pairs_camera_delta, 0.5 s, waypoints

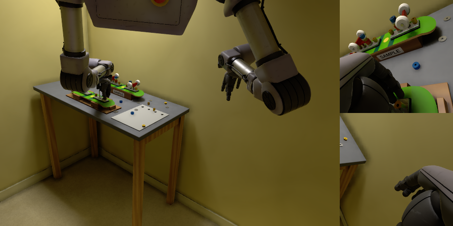R 256 -88 1041, -8 90 43, 9 -42 90, 96, tips 15 -12 123, 26 105 124, 5 106 125, -16 106 122, -40 102 103. L -358 -93 1295, -8 90 43, -13 42 -90, 15, tips 15 -32 124, 22 -61 125, 5 -62 125, -11 -40 64, -27 -37 58. Base. Camera 1348, 8 -90 -43

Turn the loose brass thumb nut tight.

R: position x=+0 y=+0 z=+0 | L: position x=-1 y=+1 z=+0 rotation rx=-0.1 ry=-0.2 rz=+0.6 grip=-10 thumb thumb_x=+0 thumb_y=-5 thumb_z=+0 index index_x=+0 index_y=+3 index_z=+0 middle middle_x=+0 middle_y=+5 middle_z=+0 ring ring_x=+0 ring_y=+0 ring_z=+2 little little_x=+0 little_y=+0 little_z=+1 | base forward=+0 left=+0 turn_left=+0.0
